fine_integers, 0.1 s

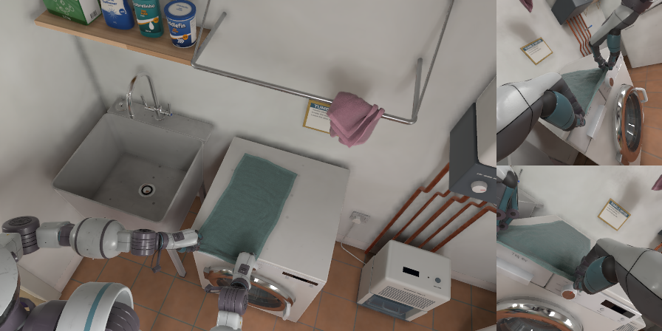R 369 -532 878, 31 -10 -95, 89 -32 33, 0, tips 21 48 154, 31 66 155, 5 65 154. L 432 -328 883, 12 -24 -96, -44 85 -27, 0, tips 19 -44 155, 26 -59 153, 6 -60 154. Camera -98 -508 2265, 56 -1 -83, 3 -100 4
36947,-53155,87791,23386,16514,2883,0,2069,4810,15439,3095,6602,15544,532,6510,15411,43193,-32774,88311,-7214,29626,-4081,0,1926,-4392,15460,2638,-5938,15342,590,-5980,15408

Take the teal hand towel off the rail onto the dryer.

36993,-53178,87801,23392,16520,2866,0,2217,4511,15189,2989,7353,15441,585,7610,15409,43232,-32781,88306,-7216,29628,-4066,0,2197,-4445,15162,2926,-7201,15456,584,-7688,15509
